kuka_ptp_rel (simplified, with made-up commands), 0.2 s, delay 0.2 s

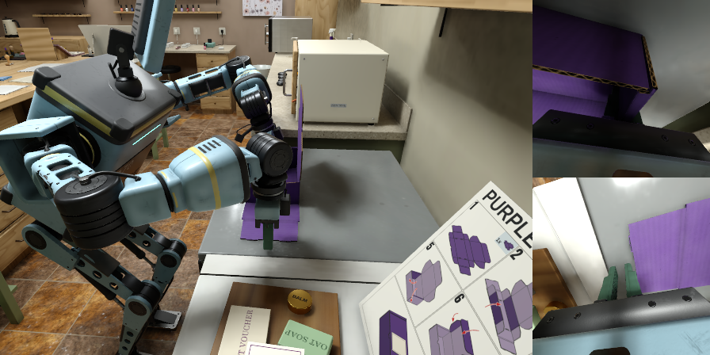R joints 133 43 -91 86 -85 96 -143, 587 -273 22, 0 -2 -100, -11 99 -2, 14. L joints 143 31 -104 109 81 -79 84, 557 125 20, 38 5 -92, -10 99 1, 9. Torso joints 278. Base. Camera 681 -840 491, -15 87 -48, 99 17 0

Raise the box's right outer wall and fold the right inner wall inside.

R: PTP_REL {A1 -0.22, A2 -0.60, A3 0.01, A4 0.14, A5 -0.08, A6 -0.16, A7 0.73}
L: PTP_REL {A1 -0.04, A2 0.02, A3 -0.01, A4 -0.07, A5 0.00, A6 0.04, A7 -0.08}
L: GRIP(7.3)
